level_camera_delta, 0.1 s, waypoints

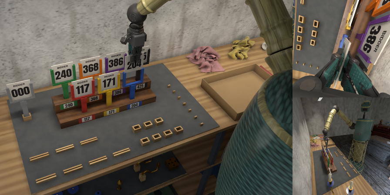R 9 821 1208, 1 100 0, -46 0 89, 2. Base. Camera 1121, 5 66 75, 100 -8 0

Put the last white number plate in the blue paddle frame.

R500505500501500501498 B501500500
